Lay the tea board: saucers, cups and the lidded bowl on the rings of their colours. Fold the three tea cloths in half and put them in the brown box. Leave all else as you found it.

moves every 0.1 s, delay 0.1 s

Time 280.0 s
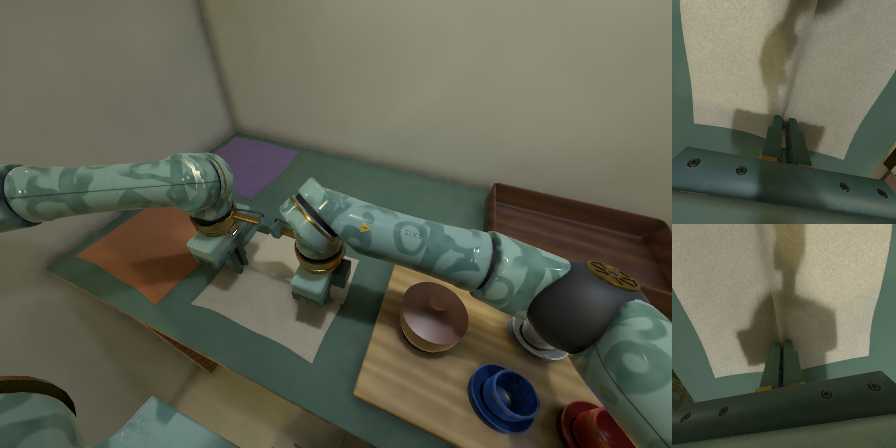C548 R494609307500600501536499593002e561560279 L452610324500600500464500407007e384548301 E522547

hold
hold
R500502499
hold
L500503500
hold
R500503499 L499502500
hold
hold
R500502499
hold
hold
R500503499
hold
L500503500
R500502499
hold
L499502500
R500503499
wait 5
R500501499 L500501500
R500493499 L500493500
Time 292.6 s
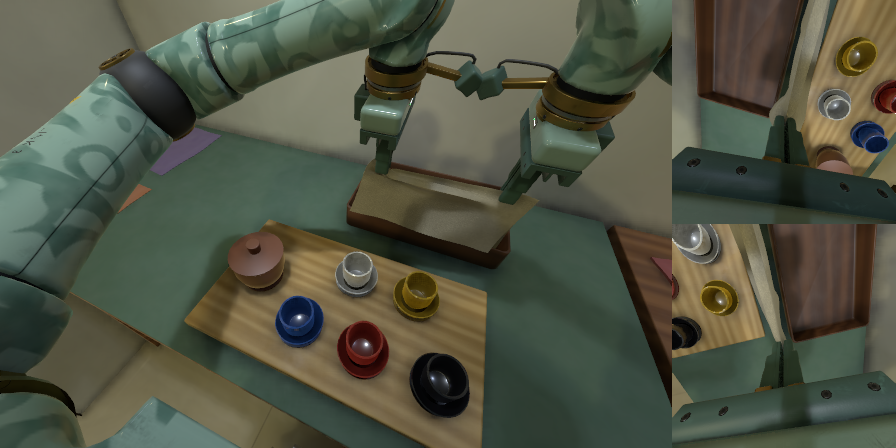C548 R562560321505599513537486592002e606526262 L519561338505599513463514408003e448528328 E522547

hold
R499507498499500500500 L499507498499500500500
R498515497498500500500 L499515497498500501500
R498520496498500501500 L499520497498500501500
R498520496498500501500 L499520496498500501500
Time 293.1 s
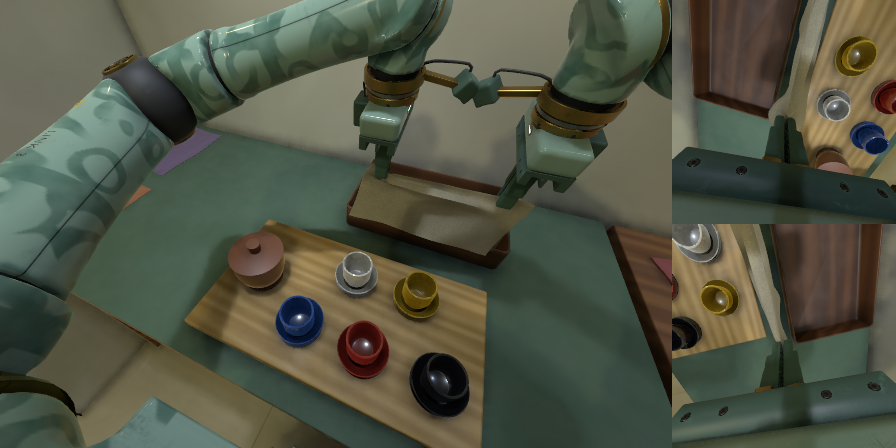C548 R562563320505599512537487592002e606527262 L519564338505599512463512408003e447530328 E522547

R499519495498500501500 L498519496498500501500
R498519496497501501500 L498519498498500501500
R500518500 L500518500498500500500
R501517503498500500500 L501517503
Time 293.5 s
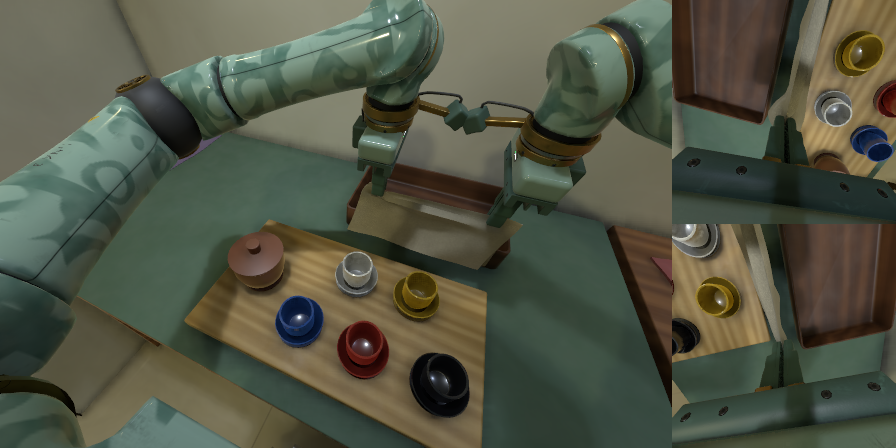C548 R561571319503600508538491592002e607533262 L519572337503600508462509408003e447535328 E522547

R503515506 L503515507
R504514509501500499500 L504513510501500500500
R506512513503500499500 L505511513502500500500
R507510515503500499500 L506510515503501499500e507515498
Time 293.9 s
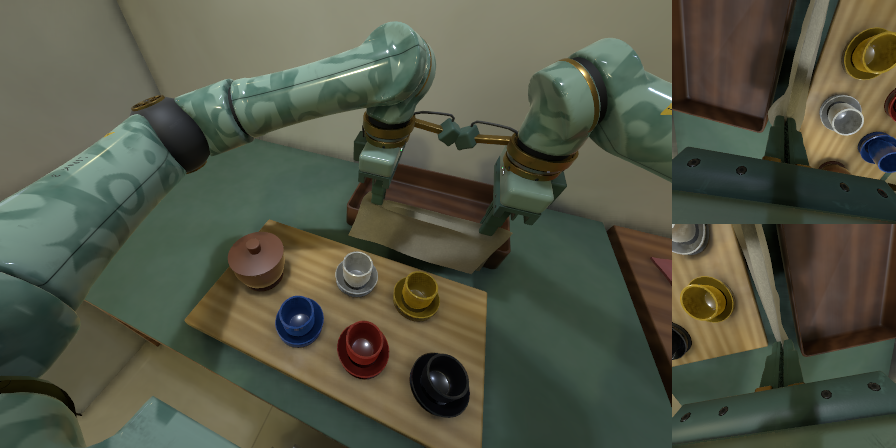C548 R562577321503600507538493592002e606536263 L519578339503600507462508408003e448540328 E522547

R507510516502500499500 L506510516
R506510516502500499500 L506510517502500499500
R507510516503500499500 L507510517503499499500
R508510516503500499500 L507510517503500499500
